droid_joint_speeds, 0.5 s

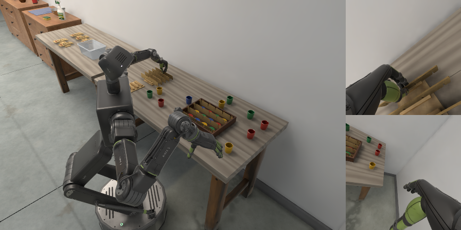R joints -11 86 56 115 91 -98 22, 348 -429 293, 0 0 -100, 100 0 0, 96, tips 15 -12 123, 21 106 124, 4 106 125, -13 107 122, -28 104 102. L joints 75 85 -86 49 103 -44 -11, 405 761 42, 0 0 -100, -87 -49 0, 0, tips 15 -40 124, 24 -54 126, 6 -54 125, -10 -40 65, -21 -39 59. Torso joints 335. Base. Camera 88 -1054 1012, 17 77 -62, 98 -22 0

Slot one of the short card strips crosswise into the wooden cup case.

[0.00, 0.00, 0.00, 0.00, 0.00, 0.00, 0.00, 0.00, 0.000, 0.000, 0.000, 0.000, 0.000, 0.000, 0.000, 0.000, 0.000, 0.000, 0.000, 0.000, 0.000, 0.000, 0.000, 0.07, 0.02, 0.05, 0.02, -0.09, -0.09, 0.03, 1.00, 0.001, -0.011, -0.005, -0.001, 0.006, -0.002, -0.001, 0.006, -0.002, 0.000, 0.000, -0.008, 0.000, -0.001, -0.007, 0.000, 0.000, 0.000, 0.000]
